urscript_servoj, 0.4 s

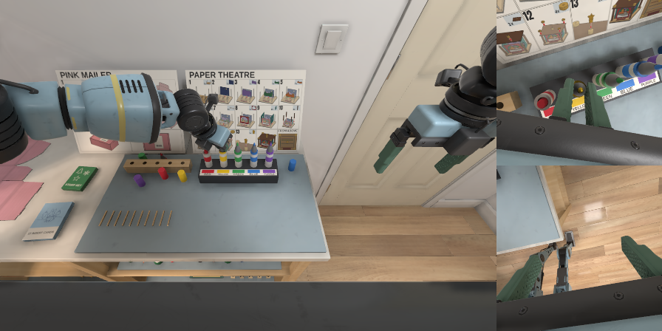R joints 108 66 -76 121 -81 102 -124, 388 -313 1096, 1 0 -100, 0 -100 0, 110. L joints 111 24 -113 85 80 -47 38, 600 84 938, 37 -22 -90, -50 -87 1, 17. Torso joints 478. Base. Head 0 50. Camera 137 0 1395, 64 0 -77, 0 -100 0
servoj([1.8925, 1.1529, -1.3335, 2.1089, -1.4213, 1.7859, -2.1675]) # right
rq_move(0) # right
servoj([1.9379, 0.4159, -1.9794, 1.4787, 1.4029, -0.8210, 0.6557]) # left
rq_move(217) # left
set_torso([0.478])
set_base([0.000, 0.000, 0.0000])
set_head([0.0000, 0.8746])

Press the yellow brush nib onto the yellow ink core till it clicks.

servoj([1.8977, 1.1537, -1.3295, 2.1109, -1.4180, 1.7895, -2.1655]) # right
servoj([1.9568, 0.4299, -1.9677, 1.5018, 1.4238, -0.8546, 0.6473]) # left
rq_move(255) # left
